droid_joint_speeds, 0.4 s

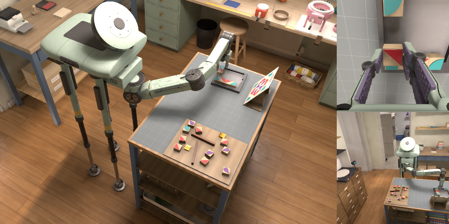R joints -19 109 -87 69 -73 99 -4, 571 496 82, 0 0 -100, 100 7 0, 35. Torso joints 581. Base. Camera 1000 -1073 1455, -30 59 -75, 88 48 2

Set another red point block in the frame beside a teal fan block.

[0.03, -0.07, -0.04, 0.09, -0.05, -0.09, 0.03, 0.74, 0.000, 0.000, 0.000, 0.000]
